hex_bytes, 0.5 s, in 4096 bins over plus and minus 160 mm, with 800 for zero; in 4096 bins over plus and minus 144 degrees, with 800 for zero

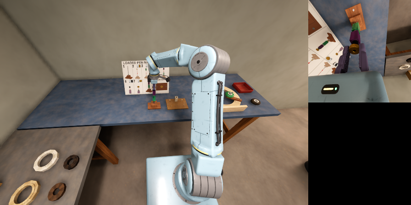R 0 470 567, 0 100 -1, -2 -1 -100, 23. Camera 1507, 0 74 67, 100 0 0

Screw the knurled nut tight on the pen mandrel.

7887B38017FF801B3EFE7
